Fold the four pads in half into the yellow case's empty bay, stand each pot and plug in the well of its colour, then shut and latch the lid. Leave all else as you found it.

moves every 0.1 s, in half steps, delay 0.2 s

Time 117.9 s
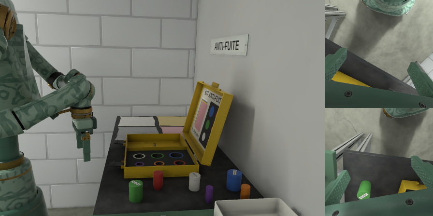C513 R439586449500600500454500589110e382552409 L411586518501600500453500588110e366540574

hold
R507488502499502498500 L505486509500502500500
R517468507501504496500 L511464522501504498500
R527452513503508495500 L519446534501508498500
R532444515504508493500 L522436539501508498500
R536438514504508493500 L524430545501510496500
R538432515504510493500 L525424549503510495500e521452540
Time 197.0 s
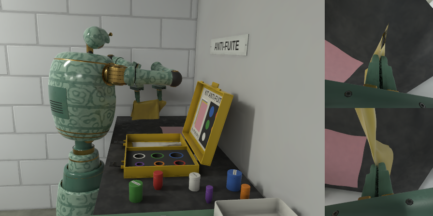C513 R500582671508600505447500585002e520537601 L464582649509600504447501585002e411519700

B468472456
B465470453
B464469451
B464468450
B464469451
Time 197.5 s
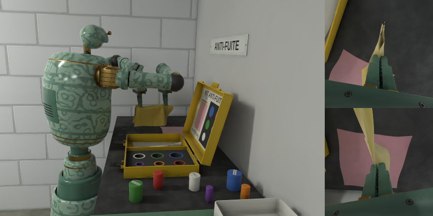C513 R510582631509600504461500592002e518537558 L471582615509600503461501592002e427519673

B465470453
B468472456
B471474460
B475477465
B479482472
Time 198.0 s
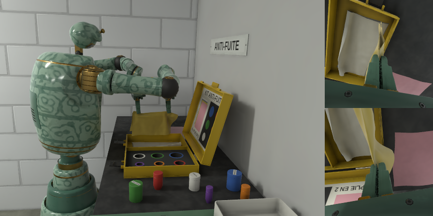C513 R513582582510600502478500598002e508537510 L472581573510600502478501598002e439519639

B484486478
B489490485
B495495493
hold
hold
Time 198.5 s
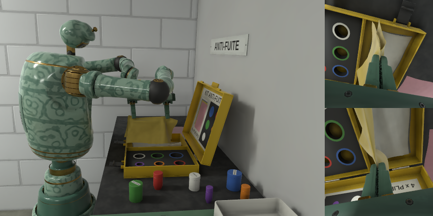C513 R511582556510600501488500599002e499537484 L469581551510600501488501599002e443519620

hold
hold
hold
hold
hold
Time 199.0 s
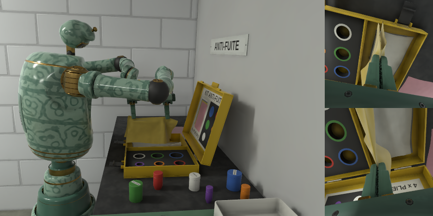C513 R511582555510600501488500599002e498537484 L469581551510600500488501599002e443519620

R503498503500500494500 L502500501500500494500
R506498505502500487500 L507500504502500487500
R509498508501500483500 L508498506503500482500
R511500507502498480500 L510500505502500480500
R511498509504498478500 L512500507502500480500
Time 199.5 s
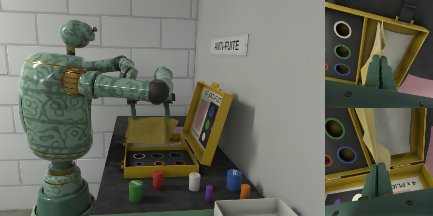C513 R511582556514599502488500599002e498537484 L470582551515599501488501599002e443518620

R513498509503500476500 L515500508502498479500
R511498509502500479500 L513500509502498479500
R509500510502500480500 L511500507504500478500
R509500508502500480500 L510498505502500480500
R508498506502498485500 L509498503502500485500
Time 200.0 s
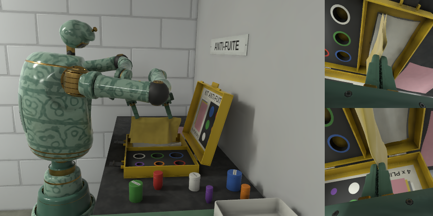C513 R515582558533594504488500599002e499538485 L473582553533594504487501599002e442516621

R503498503501498491500
R501500502
hold
hold
hold
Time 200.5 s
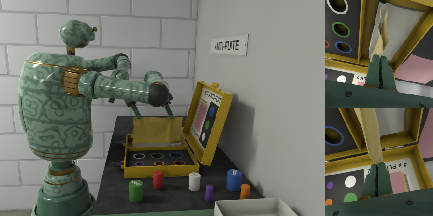C513 R517582560544590506487500599002e498539485 L475582554543590505487500599002e442515621

hold
R499498498
R499498496 L498502501
hold
hold
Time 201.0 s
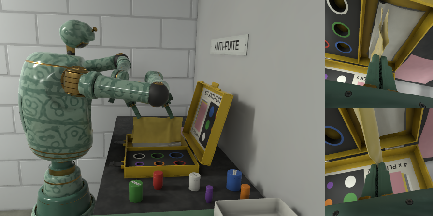C513 R517582560544590506487500599002e498539485 L475582554543590505487500599002e442515621

hold
L499498498
hold
hold
hold
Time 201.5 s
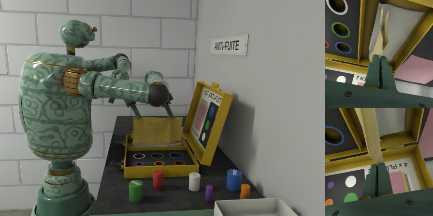C513 R517582559544590506487500599002e498539485 L475582554543590505487500599002e442515621

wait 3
R500506487498502501500 L501506489502500499500
R501512477 L502512479
R501516477 L501516475
R500518481 L500518481
R500522487 L498522488
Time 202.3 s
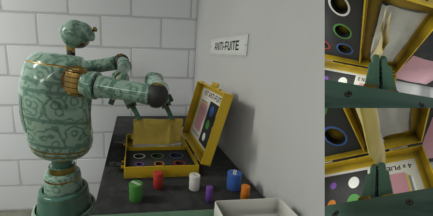C513 R517584556544590505488501599002e498540483 L476584551543590506487500599002e443516618

R500524492 L500524494
R499526496 L499526496
R500526500 L498526501e503524503
R499526509498500499500 L499526509498500499500e502526512
R496526520 L498526520496500499500e499522523
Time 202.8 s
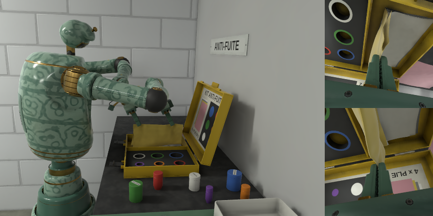C513 R517590554543590505488501599002e497544479 L476591549543590506487500599002e444520615

R495524525496500499500 L495524525496500499500e497522530
R495524525494500500500 L495526525494500500500e495524533
R497524524493500498500 L497526524493502498500e493524540
R497524524493500498500 L497524526491502499500
R496524526491500499500 L496524528491500499500
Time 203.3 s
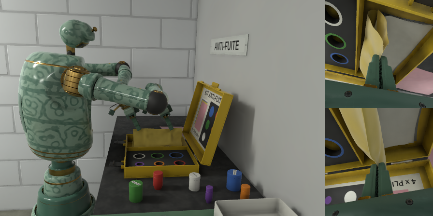C513 R517598559544590501488505599002e497548486 L475598554544590502487504599002e443527621

R496524528491500499500 L496524528494500500500
R496524526493500498500 L496524526494500500500
R496524526493500498500 L496524526493500498500
R496522526494500500500 L496524526493500498500
R495522525496498499500 L496524526494500500500
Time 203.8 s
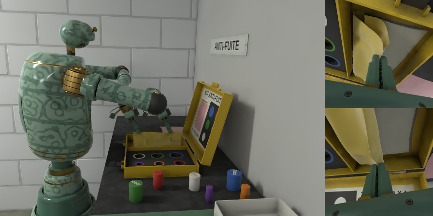C513 R516605567545589493488514598002e497551500 L474605562545589495488512598002e440535634

R495522525496498499500 L497522524494500500500
R496522522496500499500 L496522522494500500500
R496520522496500499500 L496522522496500499500
R496520520496500499500 L496520522496500499500
R497518518 L497520518
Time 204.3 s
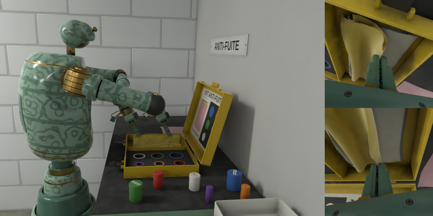C513 R515611573545589489488518598002e495554507 L474611568545589490487517598002e436540641

R497518518498500499500 L497520518498500499500
R497518518 L497518518
R496518516 L496518516
R498516513 L498518515498500501500
R498516513498500499500 L498516513
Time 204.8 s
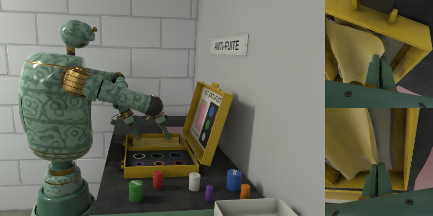C513 R514617578546588487488521597002e493557514 L473617574546588488488520597002e432545646

R499510509 L497508509
hold
hold
hold
hold
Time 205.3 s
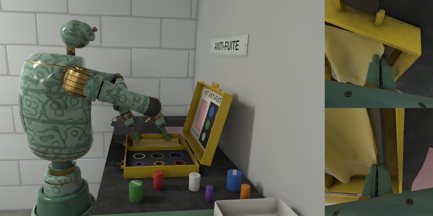C513 R514620581546588486488522597002e491559518 L473620576546588487488520597002e429547649

hold
R500500500502498501522 L499500498499500498522
L499502498
L500502500498500501500
R498498501
R498492507506500500500 L498492507506500500500
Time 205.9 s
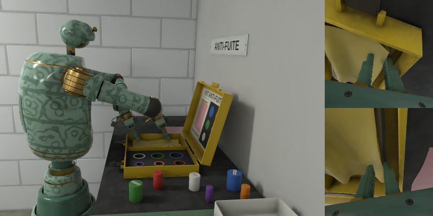C513 R514620581546588487487520597024e491559517 L473620576546588487488521597024e429548649

R498486513513500500500 L498484513513500500500
R496474516517500501500 L498474520520500502503
R495464518521500502506 L496464522524500503506
R497454509520500502500 L497452511520500502500
R499444498515500502506 L499440498515500502507
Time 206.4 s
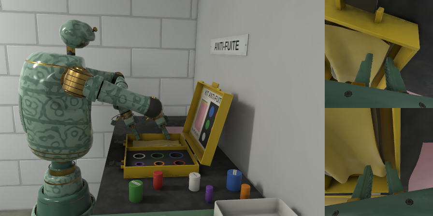C513 R514617582545589495487512598024e492559514 L473617578545589494488513598026e431544647

R500434487509500501500 L498432488511500501500
R502428480504500501508 L499426482506498500508
R503426476502500501500 L503424474
R504426472501500502507 L504426472502500501507
R504432472 L503434474
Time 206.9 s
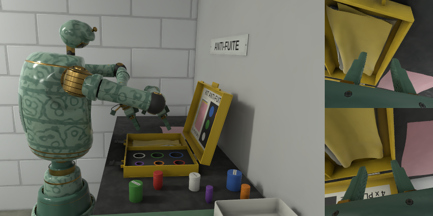C513 R514599581544590506487500599043e497549505 L472599576544590505487501599043e436525640

R503446476 L501444477
R502470485 L502468485
L501490496
hold
hold
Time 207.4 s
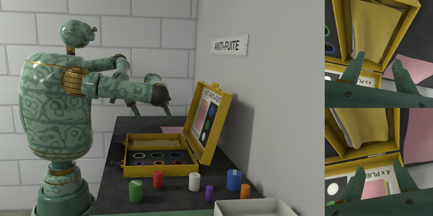C513 R515586575543590506487500599050e499542501 L473586570543590506487500599050e437516636

R498498501
B502502500
B505507501
B509512502
B512517503
